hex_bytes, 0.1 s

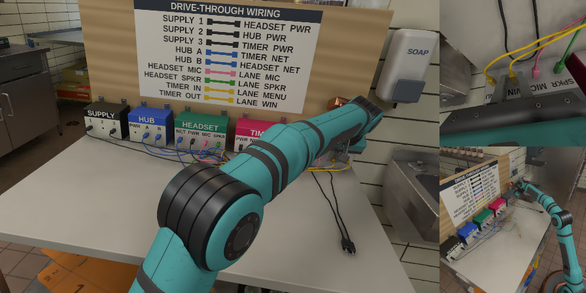R 407 435 811, 8 86 51, -99 0 16, 23. Base. Camera 490, 3 46 89, 100 -6 0

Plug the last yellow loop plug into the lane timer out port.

7E58007A9800800800CB1800800800
